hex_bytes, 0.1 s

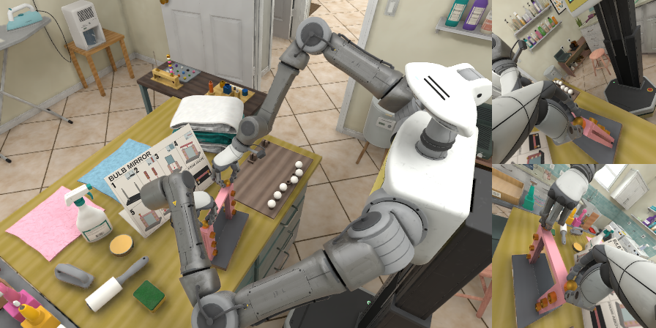R -76 884 756, 0 100 -1, -93 0 -37, 17, tips 15 32 134, 26 65 135, 6 65 136, -11 47 60. L -139 876 579, -1 100 0, -84 0 -55, 15, tips 16 -34 134, 26 -65 136, 7 -65 135, -11 -44 69. Base. Camera 1120, 0 72 69, 100 1 0

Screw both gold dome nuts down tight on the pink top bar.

7F78027FE7E9807AA1FB38008008008008008008008008008008008008008008007F480EAB3FF58008008008008008008008008008008007F1800800800
